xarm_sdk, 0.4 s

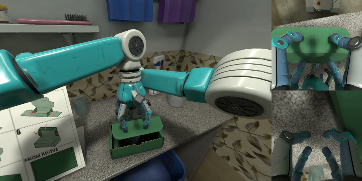R 549 -43 47, 11 23 -97, -33 93 18, 35, tips 0 -24 123, 24 0 124, 0 24 123, -24 0 124. L 403 -60 158, -16 -1 -99, -72 69 11, 70, tips 0 42 123, 44 0 124, 0 -42 123, -41 0 123. Base. Head -12 30. Camera 165 -19 401, 85 -18 -50, -21 -98 0
right.set_servo_cartesian([549.0, -43.3, 46.6, 169.5, 10.2, -162.4])
right.set_gripper_position(233)
right.move_thumb(0.0, -23.8, 122.6)
right.move_index(24.1, 0.0, 123.6)
right.move_middle(0.0, 24.2, 122.6)
right.move_ring(-23.6, 0.0, 123.5)
left.set_servo_cartesian([402.6, -59.6, 157.8, 173.9, -6.7, -132.9])
left.set_gripper_position(474)
left.move_thumb(0.0, 41.9, 123.3)
left.move_index(43.8, 0.0, 124.0)
left.move_middle(0.0, -41.8, 123.4)
left.move_ring(-41.4, 0.0, 123.1)
base.move(0.0, 0.0, 0.0)
head.move(-12.0, 30.0)

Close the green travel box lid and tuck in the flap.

right.set_servo_cartesian([548.8, -43.3, 46.7, 169.5, 10.1, -162.5])
right.set_gripper_position(232)
right.move_thumb(0.0, -23.9, 122.4)
right.move_index(24.9, 0.0, 123.6)
right.move_middle(0.0, 24.7, 122.7)
right.move_ring(-23.5, 0.0, 123.6)
left.set_servo_cartesian([402.9, -59.2, 147.5, 178.1, -2.7, -133.3])
left.set_gripper_position(470)
left.move_thumb(0.0, 41.6, 123.2)
left.move_index(41.6, 0.0, 123.2)
left.move_middle(0.0, -41.5, 123.6)
left.move_ring(-40.9, 0.0, 122.9)
